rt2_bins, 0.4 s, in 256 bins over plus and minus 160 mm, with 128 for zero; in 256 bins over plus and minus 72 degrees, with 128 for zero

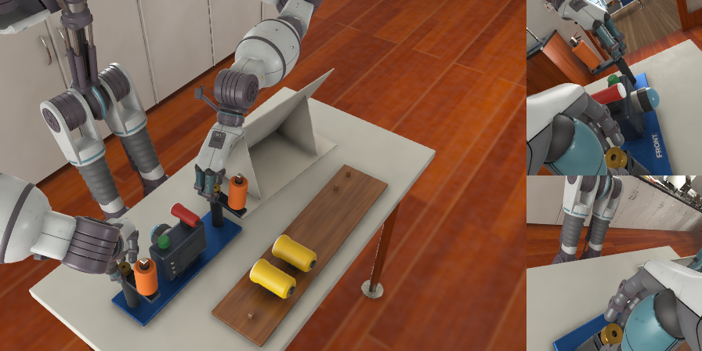R 478 -367 155, 1 1 -100, -53 85 0, 30, tips 21 32 153, 34 82 154, 9 83 154. L 479 -68 156, -1 0 -100, -30 96 0, 29, tips 22 -33 153, 34 -82 154, 9 -83 154. Base. Camera 1124 -718 1080, -43 57 -70, 80 60 0

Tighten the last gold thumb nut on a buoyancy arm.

0 127 128 128 128 129 168 191 128 128 128 127 129 129 128 128 128 128 128 129 128 128 168 191 128 128 129 128 127 129 128 128 129 128 128 128
